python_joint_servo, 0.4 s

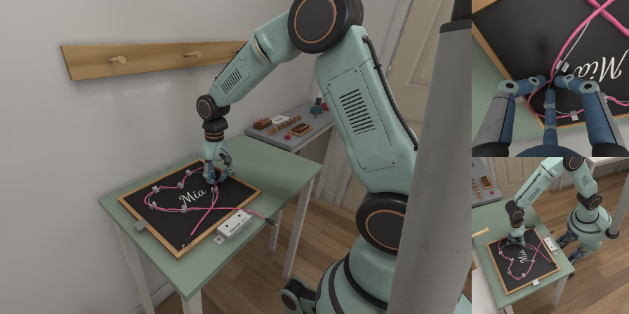R joints -2 17 105 0 47 -39, 448 13 822, -1 0 -100, 75 66 -1, 18, tips 0 -18 146, 14 8 145, -14 8 146. Torso joints 129. Base. Camera -10 448 1271, 56 -66 -50, -75 -66 3
arm.servo_j([-0.029, 0.290, 1.840, -0.007, 0.818, -0.682])
arm.gripper.move(0.018)
arm.move_thumb(0.000, -0.018, 0.146)
arm.move_index(0.014, 0.008, 0.145)
arm.move_middle(-0.014, 0.008, 0.146)
torso.move(0.129)
base.move(0.000, 0.000, 0.000)

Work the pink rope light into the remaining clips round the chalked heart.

arm.servo_j([-0.030, 0.311, 1.846, -0.008, 0.792, -0.595])
arm.gripper.move(0.021)
arm.move_thumb(0.000, -0.019, 0.146)
arm.move_index(0.016, 0.009, 0.146)
arm.move_middle(-0.016, 0.010, 0.147)
